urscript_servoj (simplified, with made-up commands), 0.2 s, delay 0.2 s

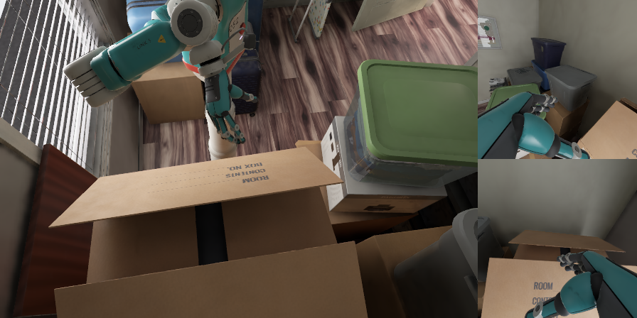R joints 73 105 -33 134 80 -96 125, 250 -319 1588, 63 23 -74, 15 -97 -18, 63, tips 10 -8 81, 14 69 82, 3 70 83, -8 70 80, -19 69 68. L joints 120 38 -68 142 76 -85 156, 244 -17 1627, 27 -80 -54, -92 -37 9, 63, tips 10 8 81, 14 -69 82, 3 -70 83, -8 -70 80, -19 -69 68. Torso joints 815. Camera 356 -573 1990, -19 40 -90, 89 45 1
right: servoj([1.2745, 1.8328, -0.5709, 2.3324, 1.3997, -1.6670, 2.1890])
right: rq_move(0)
right: set_thumb([0.010, -0.008, 0.081])
right: set_index([0.014, 0.069, 0.082])
right: set_middle([0.003, 0.070, 0.083])
right: set_ring([-0.008, 0.070, 0.080])
right: set_little([-0.019, 0.069, 0.068])
left: servoj([2.0911, 0.6716, -1.1943, 2.4752, 1.3225, -1.4773, 2.7173])
left: rq_move(0)
left: set_thumb([0.010, 0.008, 0.081])
left: set_index([0.014, -0.069, 0.082])
left: set_middle([0.003, -0.070, 0.083])
left: set_ring([-0.008, -0.070, 0.080])
left: set_little([-0.019, -0.069, 0.068])
set_torso([0.815])

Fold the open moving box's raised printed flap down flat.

right: servoj([1.0553, 1.4042, -0.6677, 2.3001, 0.9227, -1.7808, 2.4568])
left: servoj([2.0956, 0.6723, -1.1899, 2.4810, 1.3288, -1.4802, 2.7227])
